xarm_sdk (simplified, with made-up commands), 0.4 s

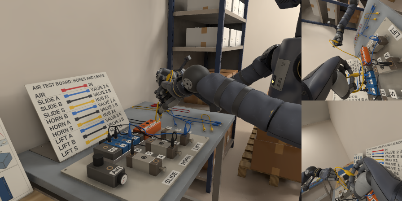R 558 -1 1090, -21 94 -25, 87 30 40, 0, tips 18 38 106, 19 59 108, 6 45 63, -10 43 56, -22 41 51. L 563 222 1025, 68 -12 -72, 0 99 -16, 1, tips 17 -35 107, 19 -56 109, 6 -45 62, -10 -43 56, -22 -42 51. Base. Camera 449 938 1251, 18 -95 -25, -98 -19 0
right.set_servo_cartesian([557.6, -1.0, 1089.7, 122.7, -61.9, 163.0])
right.set_gripper_position(0)
right.move_thumb(18.4, 38.0, 106.0)
right.move_index(18.6, 58.5, 107.6)
right.move_middle(6.5, 44.5, 63.0)
right.move_ring(-9.9, 43.0, 55.9)
right.move_little(-21.6, 41.4, 51.3)
left.set_servo_cartesian([563.1, 222.1, 1024.8, -167.2, 42.4, -171.1])
left.set_gripper_position(6)
left.move_thumb(17.3, -34.6, 106.5)
left.move_index(18.5, -55.9, 108.7)
left.move_middle(6.2, -44.7, 62.3)
left.move_ring(-9.7, -43.1, 56.1)
left.move_little(-21.8, -41.5, 51.1)
base.move(0.0, 0.0, 0.0)

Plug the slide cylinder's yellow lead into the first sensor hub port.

right.set_servo_cartesian([562.2, 68.5, 1124.8, 91.3, -60.9, 196.4])
right.move_thumb(20.6, 57.8, 92.8)
right.move_index(22.4, 40.2, 95.4)
right.move_middle(6.5, 44.0, 63.6)
right.move_ring(-10.2, 42.5, 56.0)
right.move_little(-21.0, 40.8, 51.8)
left.set_servo_cartesian([585.8, 273.8, 1018.2, -173.3, 47.5, -160.0])
left.set_gripper_position(3)
left.move_thumb(18.3, -45.6, 100.5)
left.move_index(20.5, -44.9, 101.7)
left.move_middle(6.2, -44.2, 62.7)
left.move_ring(-9.8, -43.4, 55.9)
left.move_little(-21.3, -41.2, 51.4)
